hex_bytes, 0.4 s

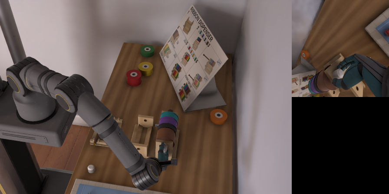R 63 944 699, 19 2 98, 17 98 -5, 32, tips 11 21 104, 19 62 105, 1 69 106. Base. Camera 1024, 0 70 71, 100 0 0

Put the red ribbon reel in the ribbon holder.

7C87EB71F7CA7E88008A381280C80D8007F08078077CA803800800800
